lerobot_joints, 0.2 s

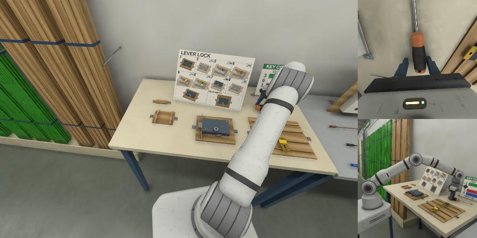R joints 45 55 61 7 71 42, 556 -456 896, 0 17 -99, -100 0 0, 48. Torso joints 477. Base. Camera 1 137 1506, 66 -11 -75, -16 -99 0
{"j1.pos": 44.9, "j2.pos": 55.3, "j3.pos": 60.6, "j4.pos": 7.3, "j5.pos": 71.0, "j6.pos": 42.3, "grip.pos": 44, "t1.pos": 476.6, "forward.pos": 0.0, "left.pos": 0.0, "turn_left.pos": 0.0}

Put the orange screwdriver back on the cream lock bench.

{"j1.pos": 44.9, "j2.pos": 55.1, "j3.pos": 60.4, "j4.pos": 7.3, "j5.pos": 71.5, "j6.pos": 42.3, "grip.pos": 44, "t1.pos": 476.6, "forward.pos": 0.2, "left.pos": 0.0, "turn_left.pos": 0.0}
